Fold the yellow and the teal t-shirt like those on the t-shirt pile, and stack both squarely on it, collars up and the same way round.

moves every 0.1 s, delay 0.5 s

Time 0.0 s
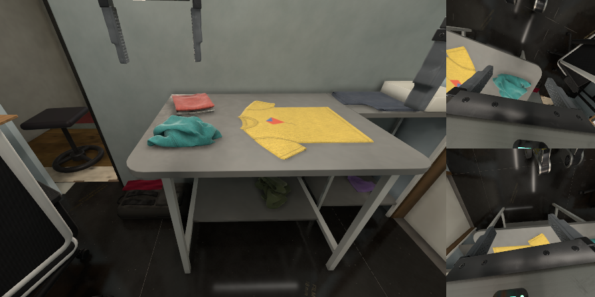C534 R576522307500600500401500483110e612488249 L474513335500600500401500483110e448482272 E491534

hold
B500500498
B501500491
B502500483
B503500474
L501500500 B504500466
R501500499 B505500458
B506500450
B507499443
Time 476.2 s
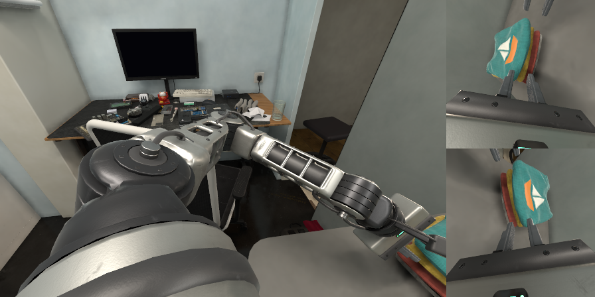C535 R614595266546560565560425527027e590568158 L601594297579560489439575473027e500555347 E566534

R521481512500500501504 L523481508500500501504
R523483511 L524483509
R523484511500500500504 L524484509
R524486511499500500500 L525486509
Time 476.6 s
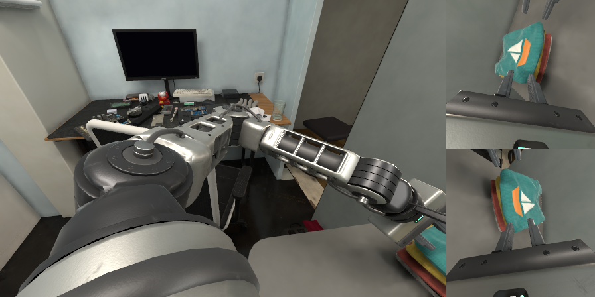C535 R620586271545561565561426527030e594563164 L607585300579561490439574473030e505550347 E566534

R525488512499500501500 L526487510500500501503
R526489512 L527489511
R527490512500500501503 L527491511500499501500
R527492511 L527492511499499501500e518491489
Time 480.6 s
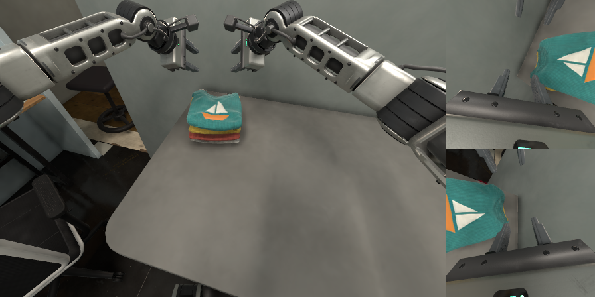C549 R509561395459565564500429571054e574541303 L479562394541564565500571429054e416533299 E500549

R505479472498500500509 L503478473499500500509
R506482470497499500500 L504482470497500500500
R507484469495500500506 L505485469495500500507
R507487468494500500500 L505487468494500500500
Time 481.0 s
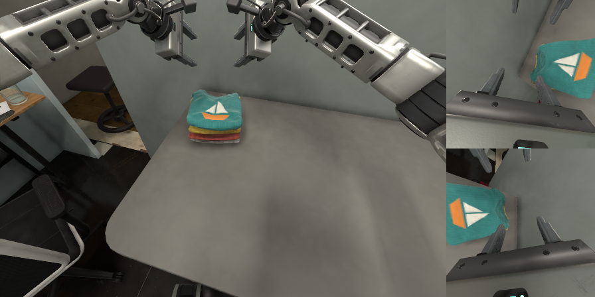C549 R510551387460565564501430571077e580537302 L480551387541565564500570429077e411528297 E500549

R507489467494500500506 L505489467494500500505
R508491467494500500500 L505491466494500500500
R508492466494500500506 L506492466494501500506
R507493466494500500500 L506493466494501500500
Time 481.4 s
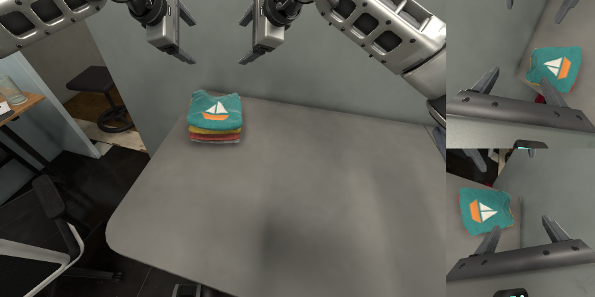C549 R513543376460567562500432573092e586535300 L481543376541567562500568427093e407525295 E500549

R507494466495499500504 L506494466495500500504
R507495468495499500500 L505495468495500500500e495492495
R506496472496500500500 L504496472496500500500e496491495
R505498478497500500500 L504498477497500500500
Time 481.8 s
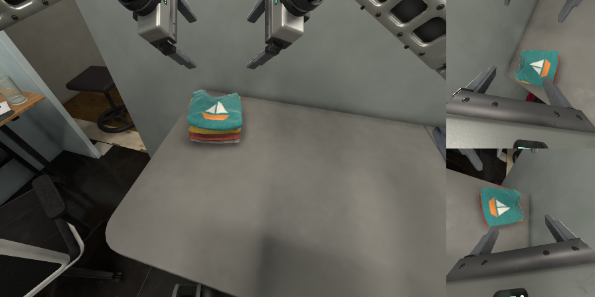C549 R517538359460573556501439580104e594532296 L484538359541573555500561420104e403520292 E500549

R504499483497500500500 L503499483497500500500
R502499491 L502500491
hold
hold
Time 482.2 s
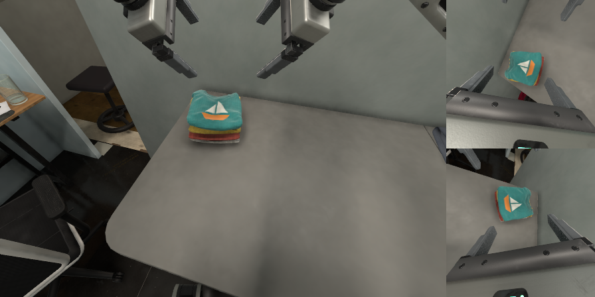C549 R520536345460576551501445583108e599530293 L486536345541576550500555416108e401517290 E500549

hold
hold
hold
hold
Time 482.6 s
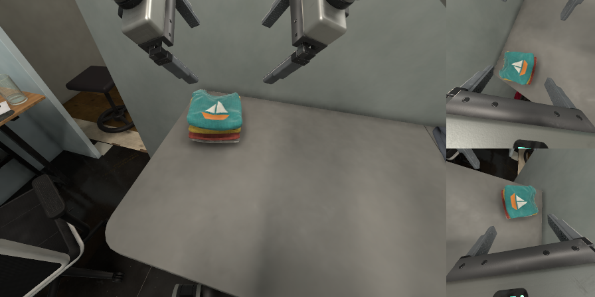C549 R521535340460577549501447585108e601530292 L487535340541577548500553415108e401516289 E500549

hold
hold
hold
hold
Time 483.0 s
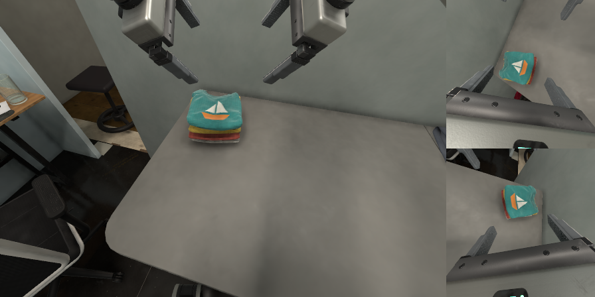C549 R521535341460577549501447585108e601530292 L487535341541577548500553415108e401516289 E500549

hold
hold
